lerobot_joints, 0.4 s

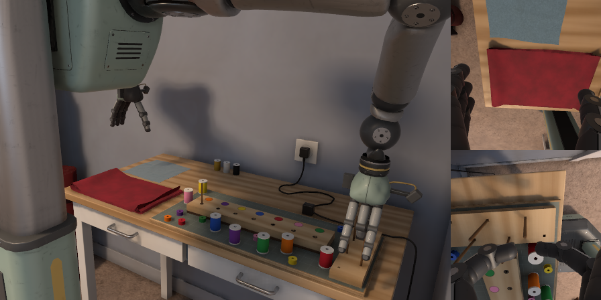R joints 88 85 -123 103 -55 -7 -76, 351 -520 107, 0 1 -100, -100 -2 0, 19, tips 0 -19 129, 23 98 134, 0 18 130, -23 98 133. L joints 102 55 -120 108 -68 0 -128, 480 318 214, 0 0 -100, 0 -100 0, 126, tips 0 76 145, 23 -74 147, 0 -74 147, -23 -74 147. Torso joints 824. Base. Camera -423 -632 501, 82 50 -28, 53 -85 3
{"right_j1.pos": 87.7, "right_j2.pos": 85.4, "right_j3.pos": -122.7, "right_j4.pos": 102.6, "right_j5.pos": -55.3, "right_j6.pos": -7.1, "right_j7.pos": -76.4, "right_grip.pos": 15, "right_thumb_x.pos": 0.0, "right_thumb_y.pos": -19.1, "right_thumb_z.pos": 129.4, "right_index_x.pos": 23.0, "right_index_y.pos": 97.7, "right_index_z.pos": 133.5, "right_middle_x.pos": 0.0, "right_middle_y.pos": 17.9, "right_middle_z.pos": 130.3, "right_ring_x.pos": -23.0, "right_ring_y.pos": 98.1, "right_ring_z.pos": 133.1, "left_j1.pos": 101.7, "left_j2.pos": 54.7, "left_j3.pos": -120.1, "left_j4.pos": 108.2, "left_j5.pos": -68.5, "left_j6.pos": 0.1, "left_j7.pos": -128.2, "left_grip.pos": 100, "left_thumb_x.pos": 0.0, "left_thumb_y.pos": 75.7, "left_thumb_z.pos": 144.9, "left_index_x.pos": 23.0, "left_index_y.pos": -74.1, "left_index_z.pos": 146.5, "left_middle_x.pos": 0.0, "left_middle_y.pos": -74.1, "left_middle_z.pos": 146.5, "left_ring_x.pos": -23.0, "left_ring_y.pos": -74.1, "left_ring_z.pos": 146.5, "t1.pos": 823.7, "forward.pos": 0.0, "left.pos": 0.0, "turn_left.pos": 0.0}

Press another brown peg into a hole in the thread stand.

{"right_j1.pos": 87.6, "right_j2.pos": 85.7, "right_j3.pos": -122.6, "right_j4.pos": 101.7, "right_j5.pos": -55.3, "right_j6.pos": -6.9, "right_j7.pos": -77.3, "right_grip.pos": 15, "right_thumb_x.pos": 0.0, "right_thumb_y.pos": -19.3, "right_thumb_z.pos": 129.3, "right_index_x.pos": 23.0, "right_index_y.pos": 103.6, "right_index_z.pos": 128.9, "right_middle_x.pos": 0.0, "right_middle_y.pos": 17.9, "right_middle_z.pos": 130.3, "right_ring_x.pos": -23.0, "right_ring_y.pos": 102.6, "right_ring_z.pos": 128.6, "left_j1.pos": 101.7, "left_j2.pos": 54.7, "left_j3.pos": -120.1, "left_j4.pos": 108.2, "left_j5.pos": -68.5, "left_j6.pos": 0.1, "left_j7.pos": -128.2, "left_grip.pos": 100, "left_thumb_x.pos": 0.0, "left_thumb_y.pos": 75.8, "left_thumb_z.pos": 144.9, "left_index_x.pos": 23.0, "left_index_y.pos": -74.1, "left_index_z.pos": 146.5, "left_middle_x.pos": 0.0, "left_middle_y.pos": -74.1, "left_middle_z.pos": 146.5, "left_ring_x.pos": -23.0, "left_ring_y.pos": -74.1, "left_ring_z.pos": 146.5, "t1.pos": 823.7, "forward.pos": 0.1, "left.pos": 0.0, "turn_left.pos": 0.0}
